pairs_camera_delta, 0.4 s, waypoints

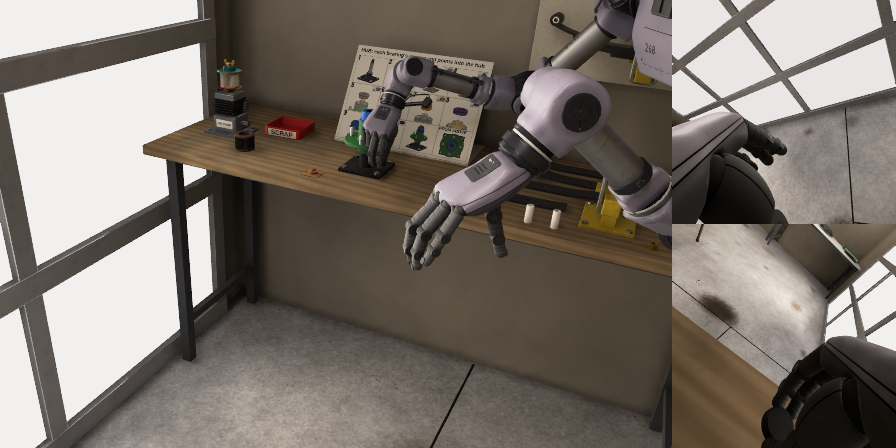R 115 -163 1650, -11 88 47, -47 37 -80, 26, tips 15 26 124, 22 67 125, 5 67 125, -11 40 59, -27 38 55. L 155 33 826, -4 90 44, 99 -2 12, 96, tips 15 12 123, 26 -105 124, 5 -106 125, -16 -106 122, -40 -102 103. Base. Camera 644, 4 -90 -44

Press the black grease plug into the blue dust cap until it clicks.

R: position x=-2 y=-92 z=-22 rotation rx=+0.1 ry=-1.0 rz=-0.5 grip=-15 thumb thumb_x=+1 thumb_y=+11 thumb_z=-2 index index_x=+0 index_y=-5 index_z=-1 middle middle_x=+0 middle_y=-6 middle_z=-2 ring ring_x=+0 ring_y=+2 ring_z=-3 little little_x=+0 little_y=+1 little_z=-3 | L: position x=+0 y=+0 z=+0 | base forward=+0 left=+0 turn_left=+0.0
